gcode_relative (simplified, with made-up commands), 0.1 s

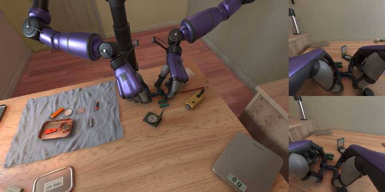R 507 360 4, -25 44 -86, 90 42 -4, 0, tips 29 62 195, 31 98 198, 12 77 114, -17 73 102, -38 72 93. L 478 422 8, 48 -36 -80, -70 -71 -10, 12, tips 30 -55 195, 30 -108 198, 11 -79 111, -18 -75 98, -39 -73 89. Camera 1036 549 672, -60 -25 -76, -30 95 -7

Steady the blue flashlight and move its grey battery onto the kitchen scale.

T1 G91 G1 X3.1 Y-6.3 Z1.3 A-2.5 B1.1 C-0.2 S0.0
T1 M100 (thumb) 0.0 1.4 0.0
T1 M100 (middle) 0.0 0.6 -1.8
T1 M100 (ring) -0.4 0.9 -1.4
T1 M100 (little) -0.4 0.4 -1.0
T2 G91 G1 X0.0 Y0.0 Z0.0 A0.0 B0.0 C0.0 S0.0
